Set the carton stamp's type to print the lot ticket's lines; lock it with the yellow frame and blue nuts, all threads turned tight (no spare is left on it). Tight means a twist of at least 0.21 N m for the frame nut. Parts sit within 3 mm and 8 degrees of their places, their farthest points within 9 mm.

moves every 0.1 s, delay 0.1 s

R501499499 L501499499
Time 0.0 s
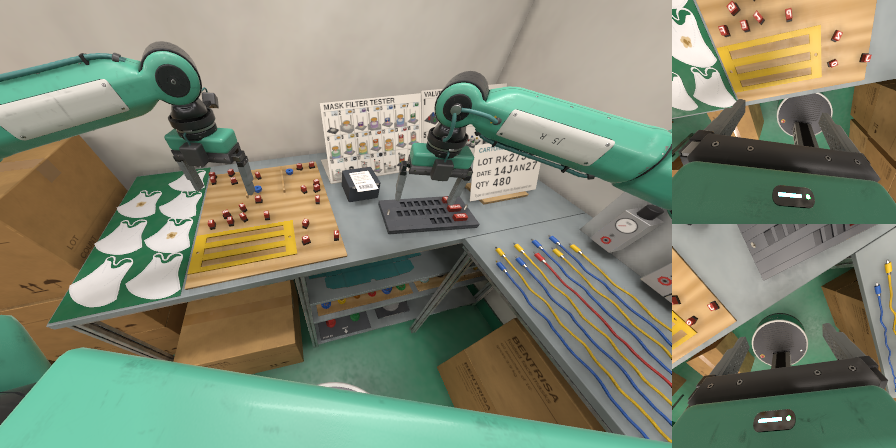C547 R552589351500600500599500488110e630546301 L440578350500600501599500487110e361536301 E508547

B500500497
B502502487
B503503474
B505505462
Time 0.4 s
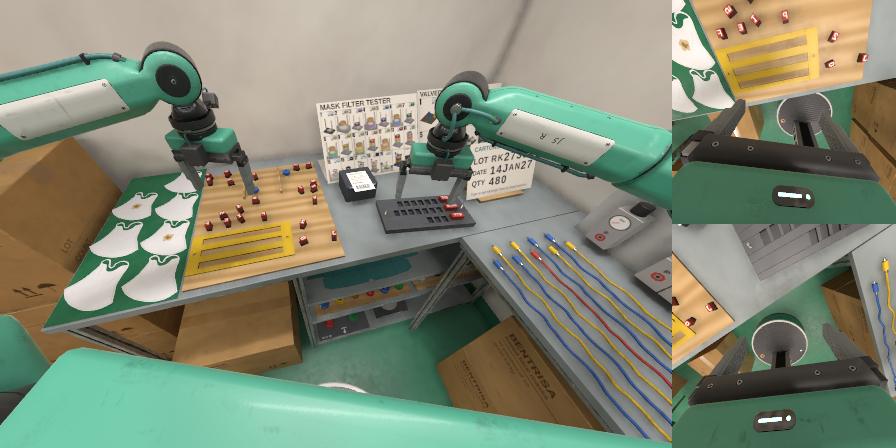C547 R552589352500600500599500488110e629546302 L440578350500600501599500487110e360536300 E508547

L501499499 B506506452
B508507442
B509508434
B509509427
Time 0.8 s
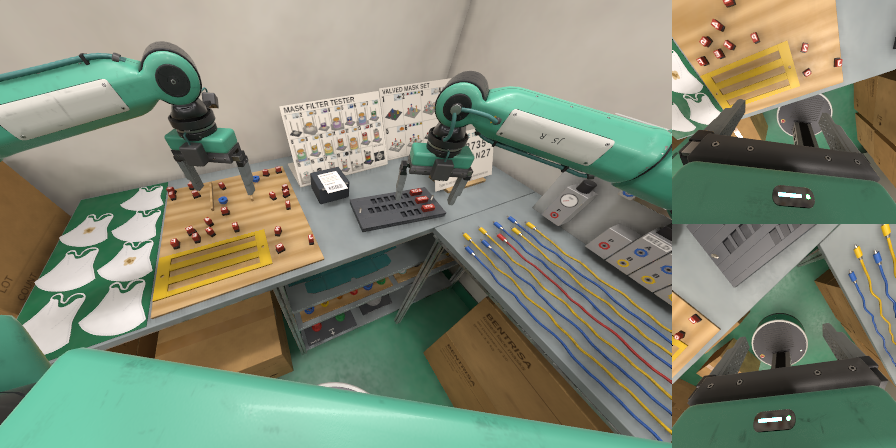C547 R552589351500600500599500488110e630546301 L440578350500600501599500487110e361536301 E508547

B510509423
B510508422
B510508424
B509509427
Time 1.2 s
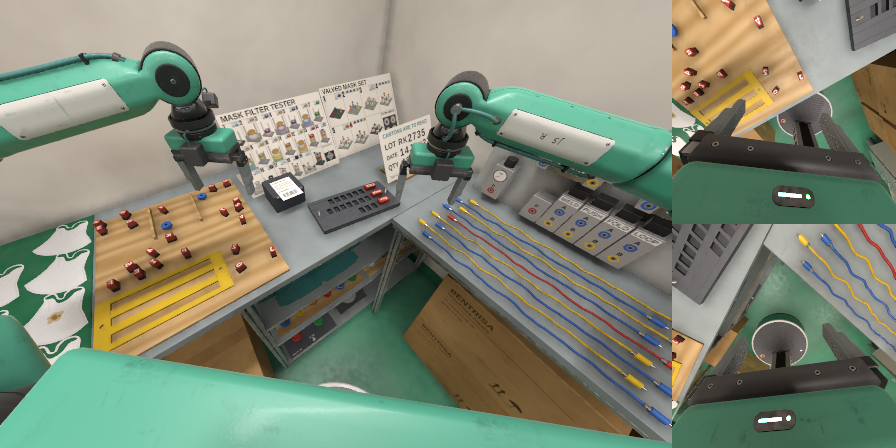C547 R552589351500600500599500488110e630546300 L440578349500600501599500487110e361536301 E508547

R500499498 B509509432
B508507439
B507506448
B505505458
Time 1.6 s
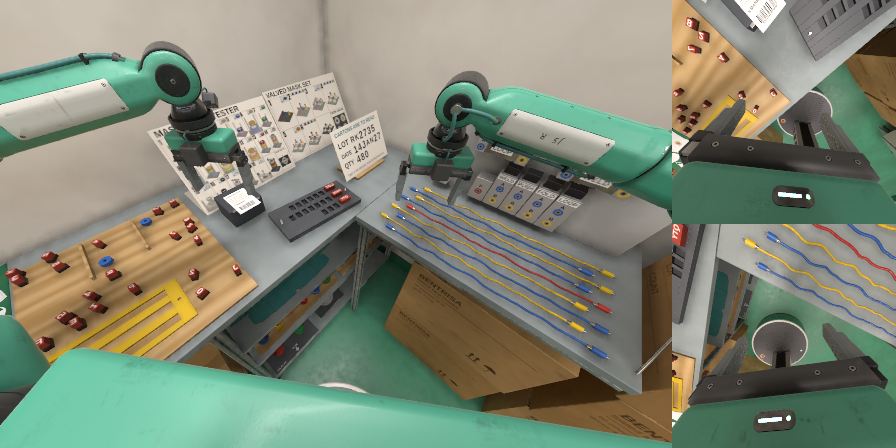C547 R552589351500600500599500488110e630546300 L440578349500600501599500487110e361536301 E508547

B504504470
B502502484
hold
hold
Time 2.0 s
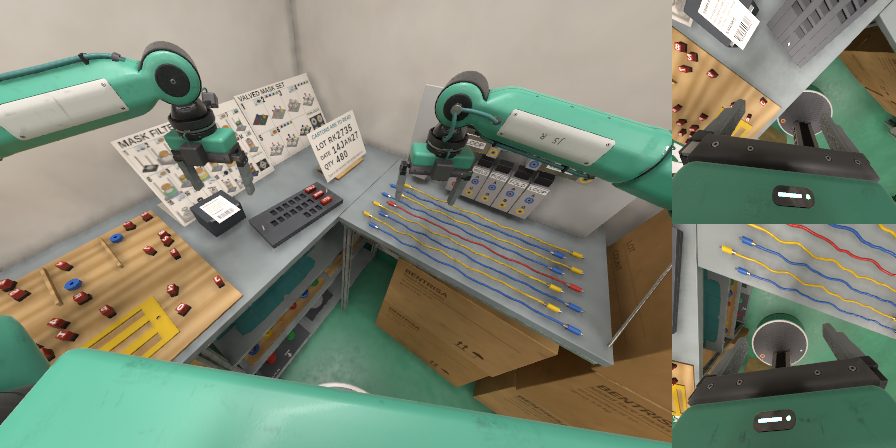C547 R552589351500600500599500488110e629546300 L439578349500600501599500487110e360536301 E508547

hold
hold
hold
E507501
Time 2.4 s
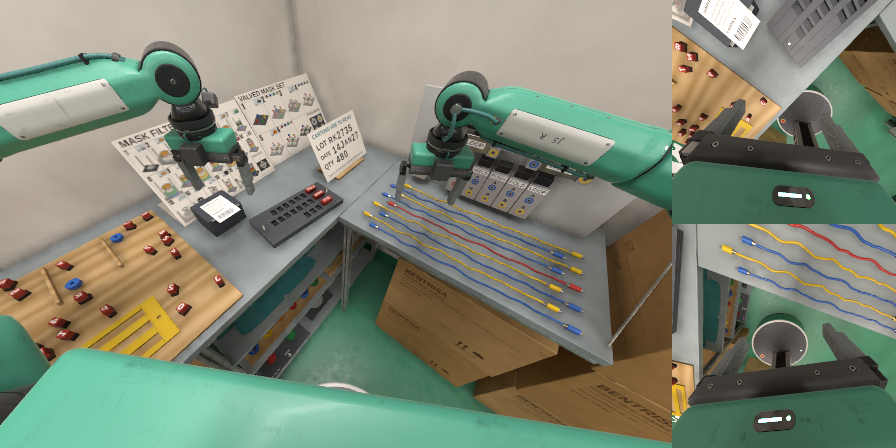C547 R552589351500600500599500488110e629546301 L440578350500600501599500487110e361536301 E508547

E528505
E557510
E578514
E579514
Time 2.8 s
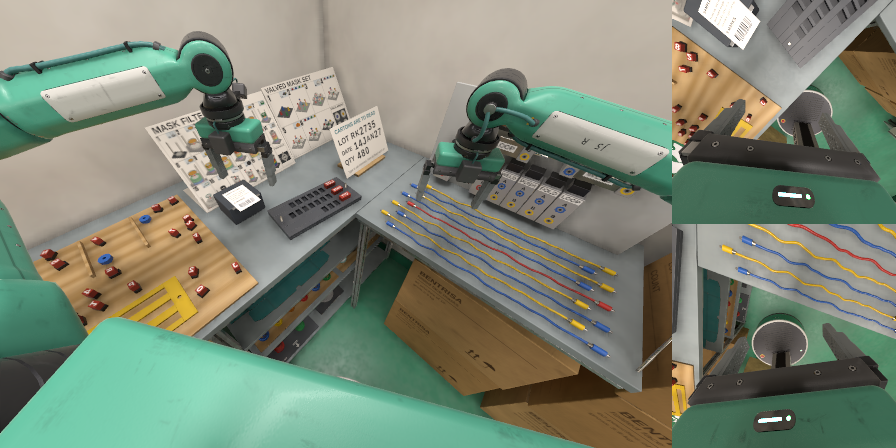C549 R568588343500600500597500474110e638546283 L456578357500600501596500473110e372536320 E515548

E557510
hold
hold
hold
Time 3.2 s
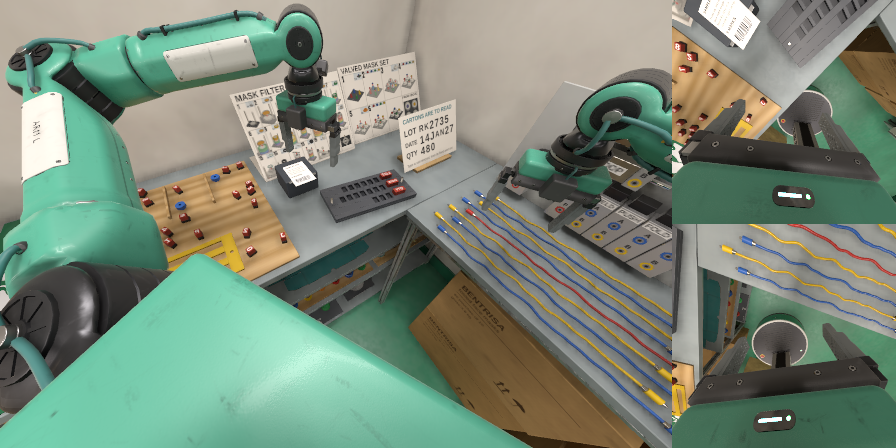C551 R592588325500600500588500452110e646545249 L487577364500600501587500451110e396535348 E529551

hold
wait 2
L496500499500500500460
L490503500500499500460
L477510502500497500460
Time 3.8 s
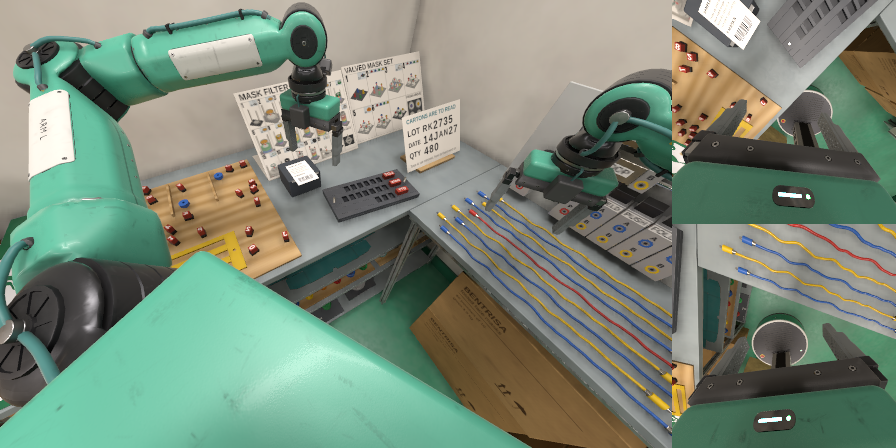C551 R593588324500600500588500452110e646545248 L487577365500600501587500451084e395536348 E529551

L463516504500495500460
L451520505500494500500
L445523506500493500500
L443525506500493500500
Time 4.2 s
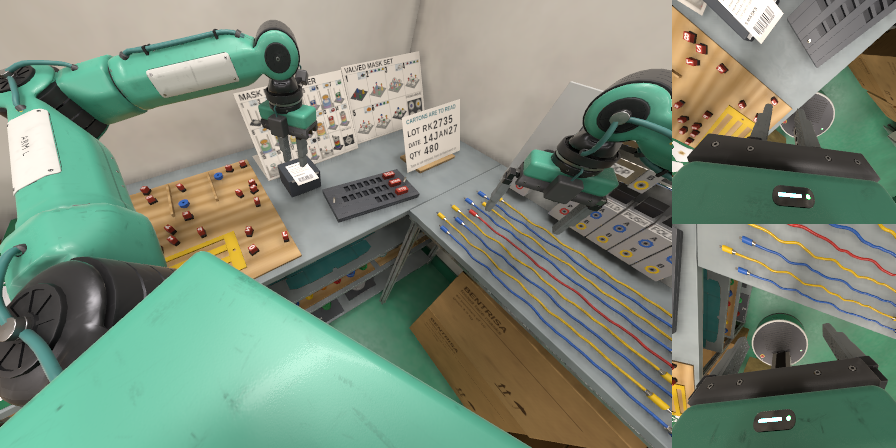C551 R593588324500600500588500452110e646545248 L473583367501600500590500456034e384542342 E529551

L443525506500493501500
L444524506500492501500
L445523506500492501500
L450521506500494500500
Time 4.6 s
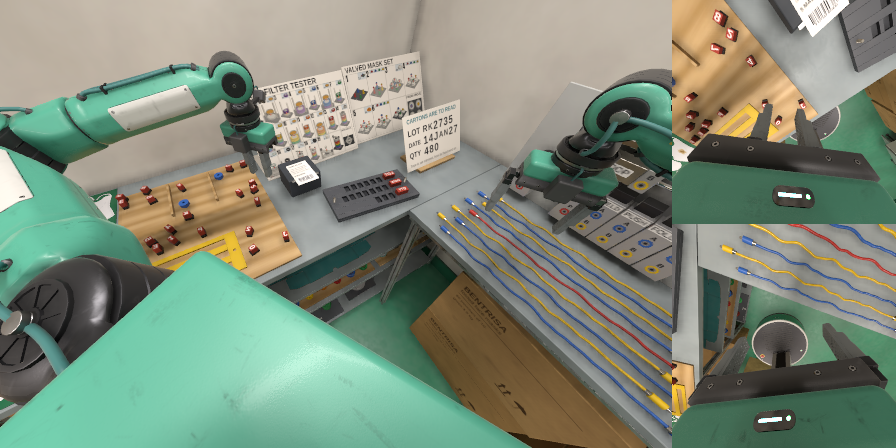C551 R593588324500600500588500452110e646545248 L449595370500600500594500467034e368553325 E529551

L457519505500495500500
L472512503500496501500
L486505500
L496501500
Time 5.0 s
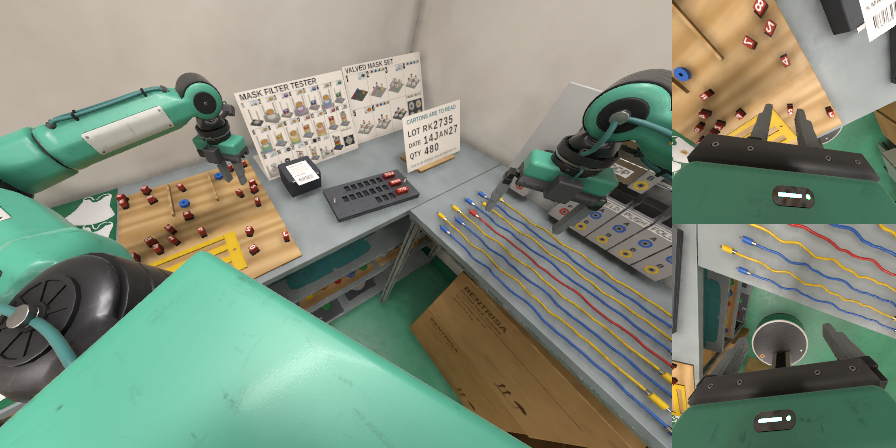C551 R593588324500600500588500452110e647545248 L431603373500600500597499474034e360558313 E529551

hold
hold
L500498498
hold
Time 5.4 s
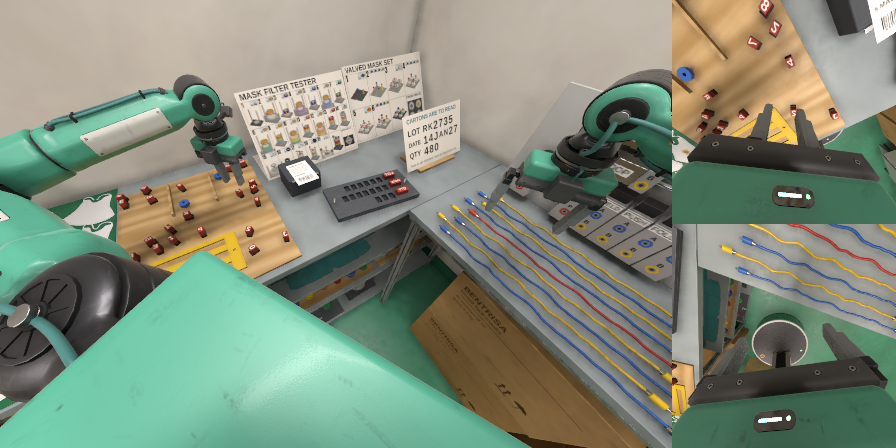C551 R593588324500600500588500452110e646545248 L430603373500600500597500475034e360558312 E529551

hold
L501498498
L502497497
hold
hold
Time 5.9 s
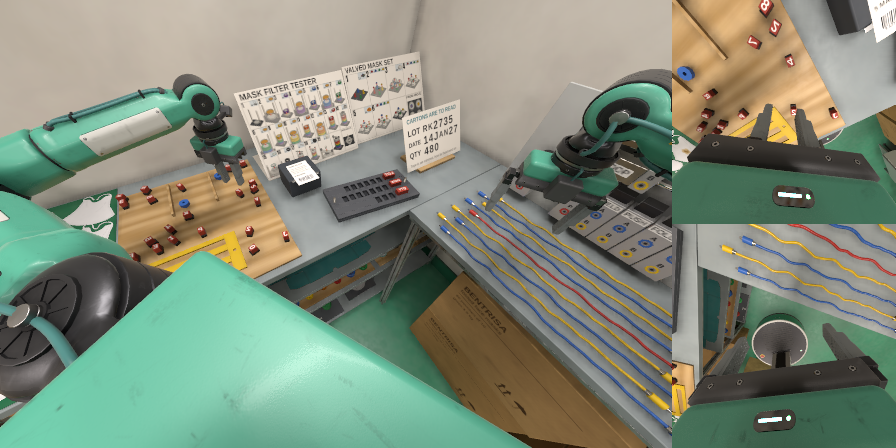C551 R593588324500600500588500452110e646545248 L430603373500600500597500475034e360558312 E529551

hold
L500499499
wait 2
L495499497
L487499495501501500500e496507489
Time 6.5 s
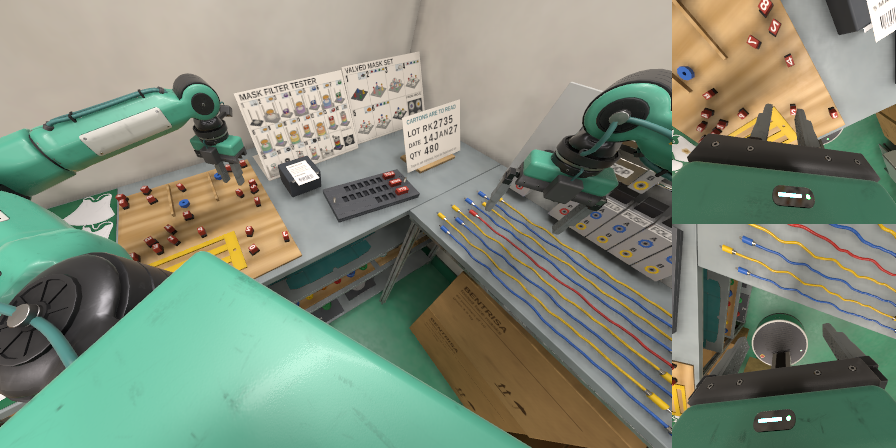C551 R593588324500600500588500452110e646545248 L429603372500600500597500475034e359558311 E529551

L471498490501503500500e489512476
L456498486500505499500e486518464
L445499483500507500500
L441501482500507500500
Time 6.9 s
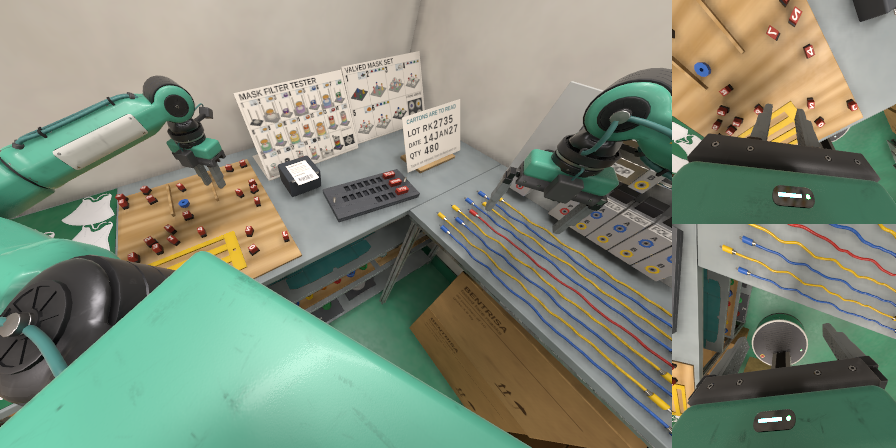C551 R593588324500600500588500452110e646545248 L415603368501600500595499469034e355563302 E529551

L441509481500507500500
L441518482500507500500e491503452
L442528483500507501500e494501456
L445536483500506501500
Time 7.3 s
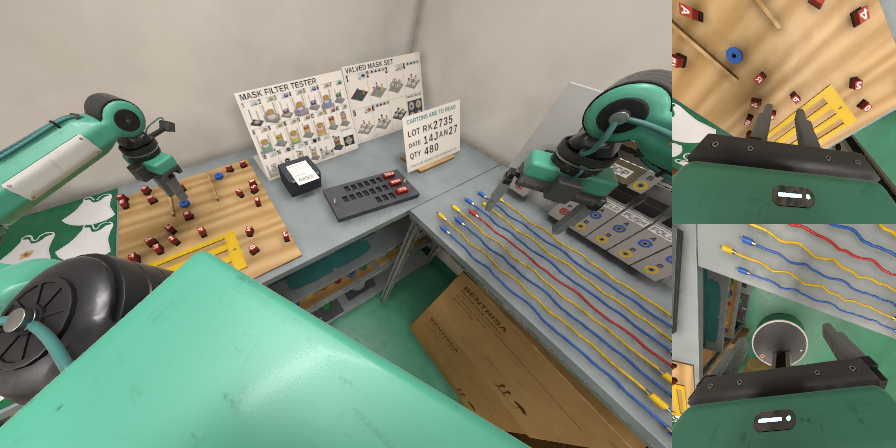C551 R593588325500600500588500452110e647545249 L390609361501600500591499459034e350569280 E529551

L459539487500505500500
L474535491
L488524495501501501500e500502492
L497512498e500503497
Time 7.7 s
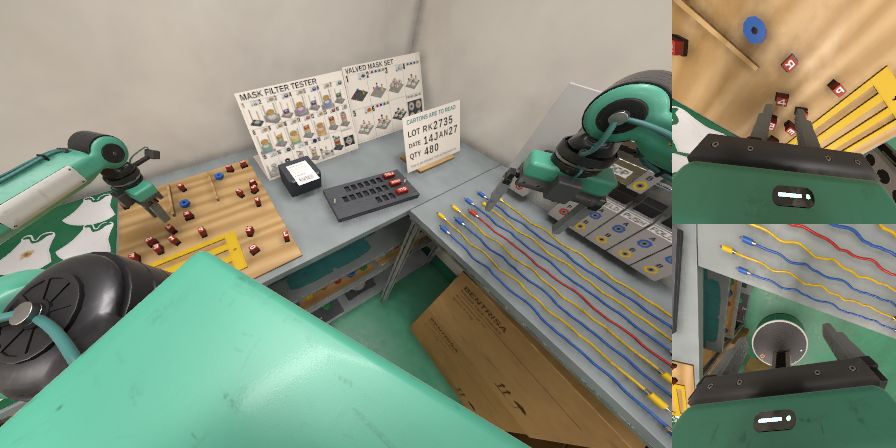C551 R594588325500600500588500452110e647545249 L374625357501600500589499454034e350570267 E529551

L501503499e500501501
Le500500502
hold
hold
hold
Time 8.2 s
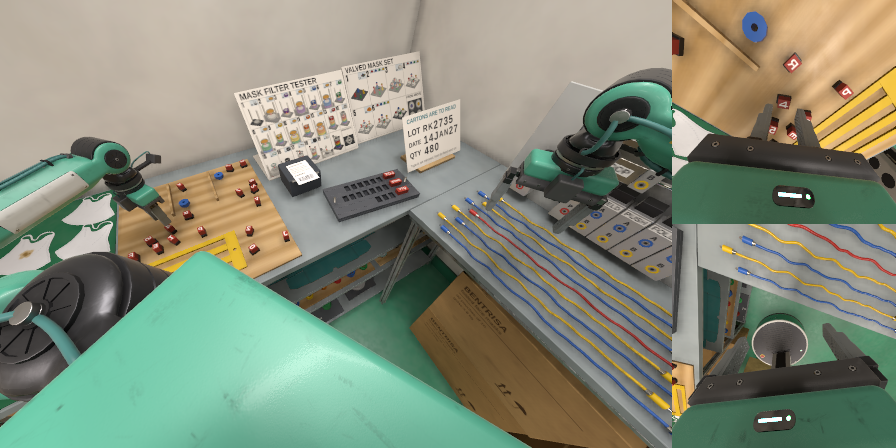C551 R593587325500600500588500452110e647545249 L374626357500600500589500454034e349570266 E529551

hold
L501499500
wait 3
L500500498
L500501498
L500504499
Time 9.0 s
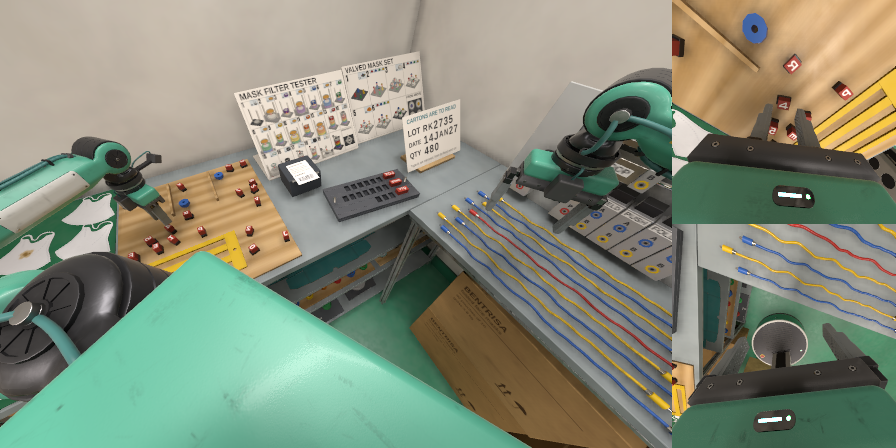C551 R593587325500600500588500452110e647545249 L374626357500600500589500454034e349570267 E529551

L501507499
L501511499
L501514498
L500514498e501503503
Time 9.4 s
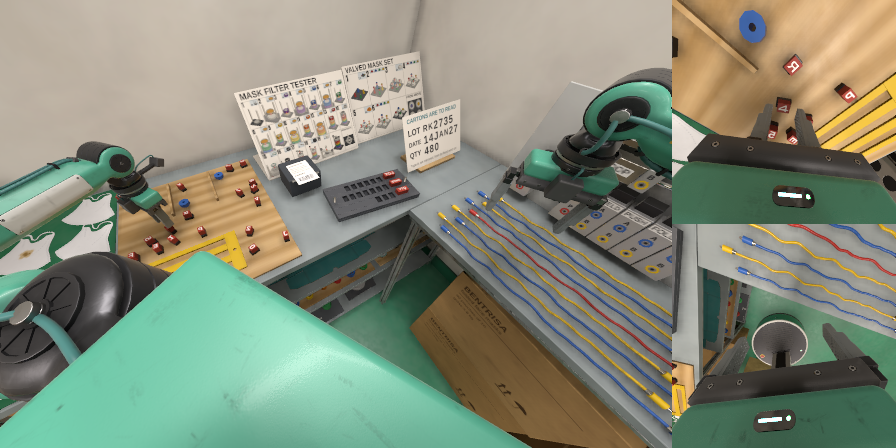C551 R593587325500600500588500452110e647545249 L374630357500600500589500454034e349570267 E529551

L500512499e501505502
L500507499500499500500e500501502
L500503499e500501502
L500500499500500500500e500500502
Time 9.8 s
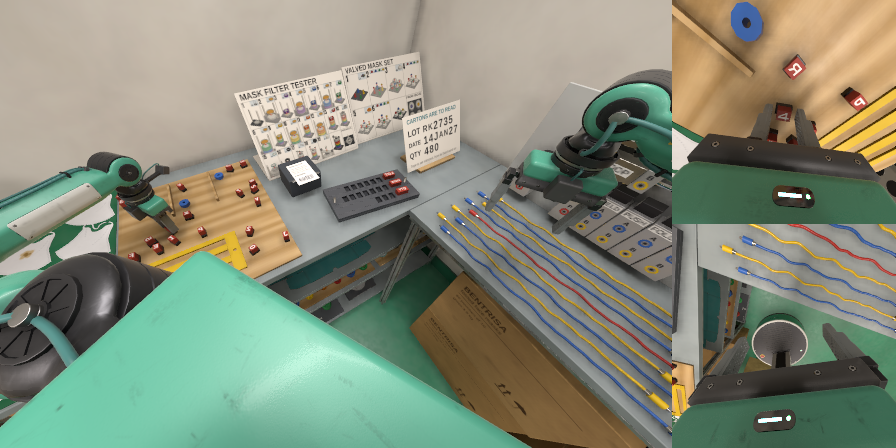C551 R593588325500600500588500452110e647545249 L374636357500600500589500455034e350571267 E529551

hold
hold
L501499499500500500466
hold
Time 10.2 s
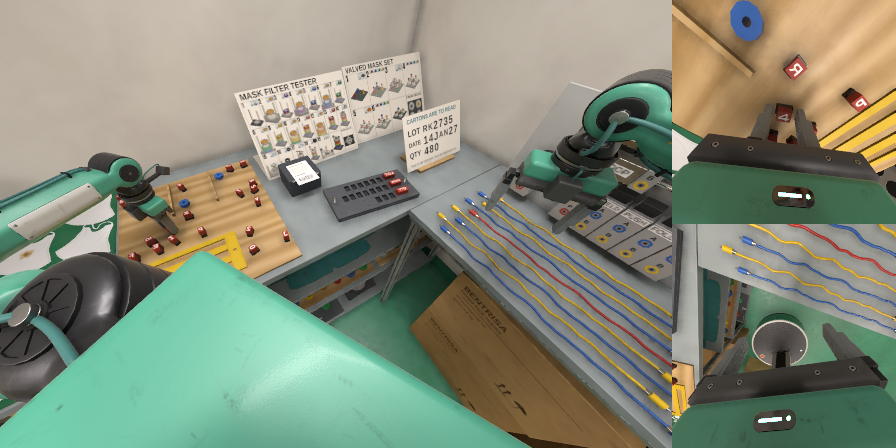C551 R593588325500600500588500452110e647545249 L374636357500600500589500454032e350571267 E529551

hold
hold
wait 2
L500494498
L500487498
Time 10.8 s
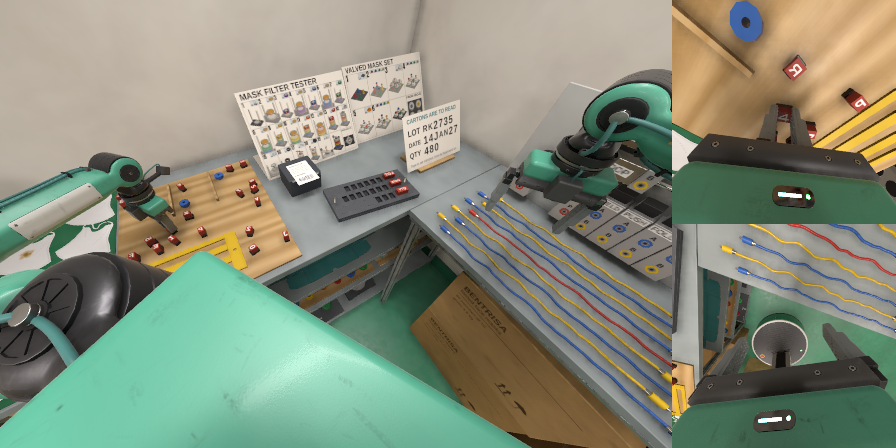C551 R593588325500600500588500452110e647545249 L374636357500600500589500454019e350571268 E529551

L502478499
L506472500500501500500
L518475503500502500500e500499510
L531483506500504500500e501501519
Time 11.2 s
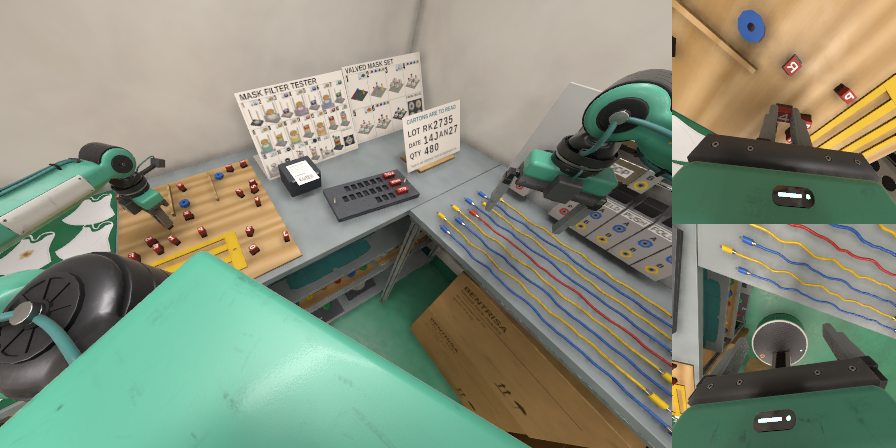C551 R593588325500600500588500452110e647545249 L376627357500600500589500454019e350570269 E529551

L546491509500505500500e501497528
L556496510500506500500e503493538
L561499511500507500500e505492544
L562499511500507500500
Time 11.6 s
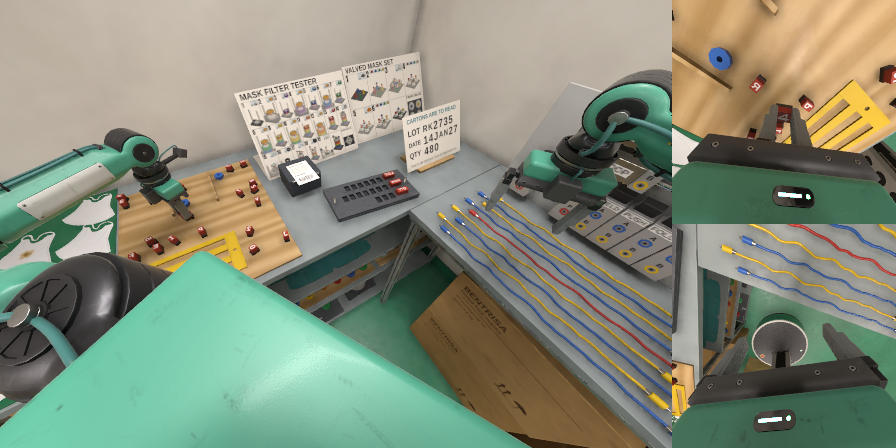C551 R594588325500600500588500452110e647545249 L393624361500600500585500448019e350569278 E529551

L562499511500507499500
L561499511500507499500
L561499512501507499500
L561499512501507500500
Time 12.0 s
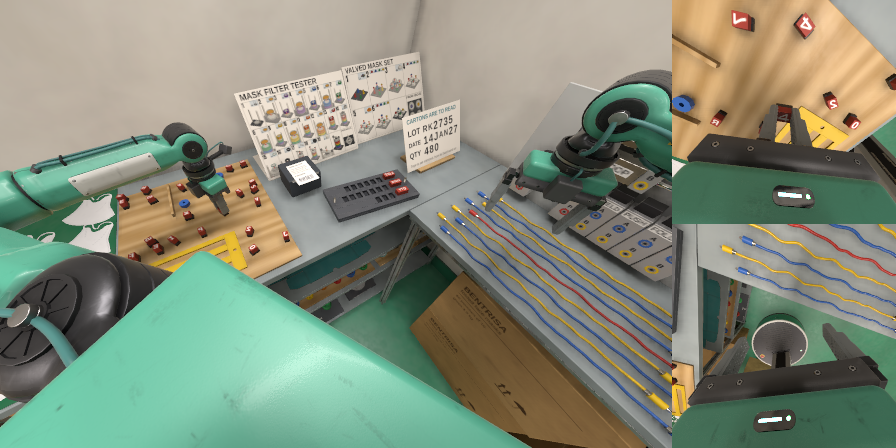C551 R593588325500600500588500452110e647545249 L419624366500600500579500439019e354563300 E529551

L562499511500507500500
L562498511500507499500
L561498512500507499500
L561498512500508500500e544484552
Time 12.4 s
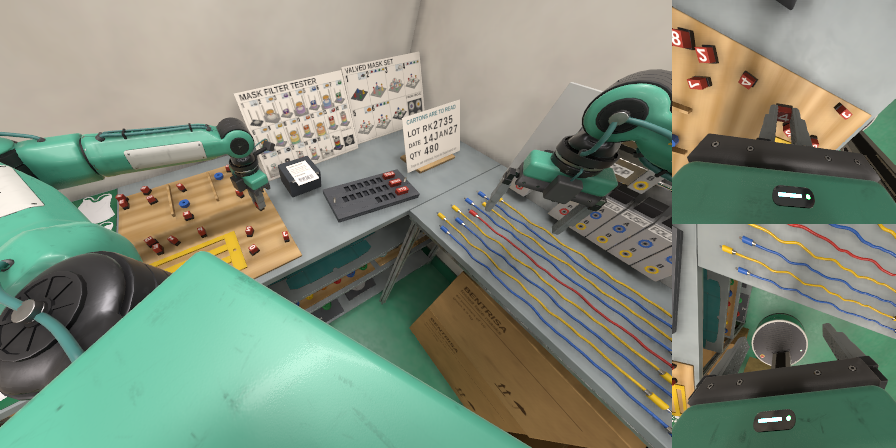C551 R593588324500600500588500452110e646545248 L446624372500600500573500431019e367556324 E529551

L561499511501508500500e549482549
L562499512501507499500
L561499512500507499500
L561498511500507500500
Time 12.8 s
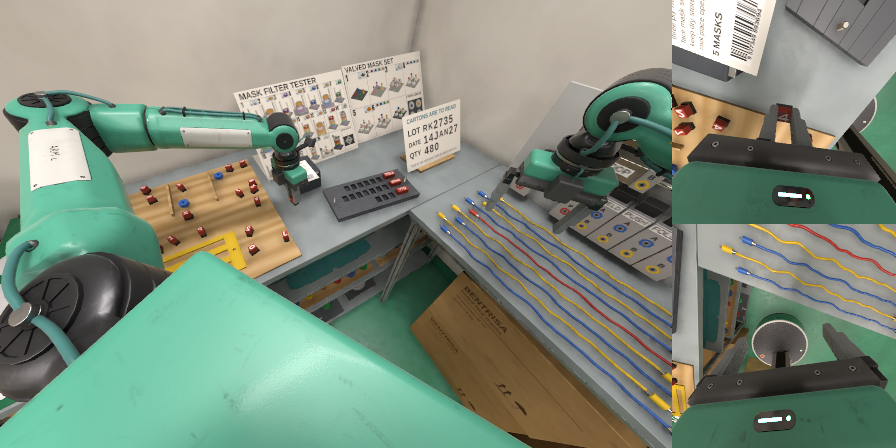C551 R593587324500600500588500452110e646545248 L475624378500600500564500423019e392548349 E529551

L561498511501507500500
L562499512501507499500
L562499512500507499500e562497524
L561499512500507500500e561497519
